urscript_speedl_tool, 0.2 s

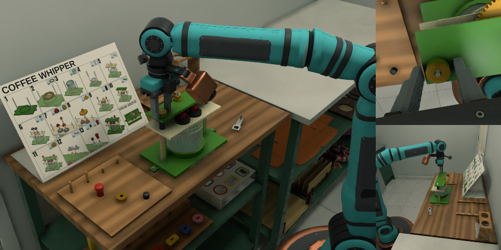R -73 654 998, 0 100 -1, 63 0 77, 40. Base. Camera 847, 0 58 82, 100 0 0

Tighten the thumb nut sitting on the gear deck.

speedl(in_tool([0.003, 0.000, -0.003, -0.02, 0.03, -0.03]), a=5)
rq_move(214)
set_base([0.000, 0.000, 0.00])
